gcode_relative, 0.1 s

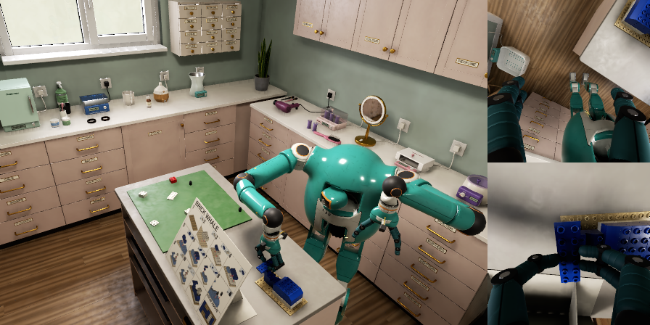R 529 -164 83, 0 0 -100, 38 93 0, 25, tips 0 -21 129, 12 21 130, -12 21 130. L 399 183 266, 0 0 -100, 0 -100 0, 126, tips 0 75 145, 12 -74 147, -12 -74 147. Base. Camera 1460 160 1105, -78 -38 -50, -46 89 5

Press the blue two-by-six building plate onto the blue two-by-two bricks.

T1 G91 G1 X0.0 Y0.3 Z-1.4 A0.0 B0.0 C0.0 S10.6
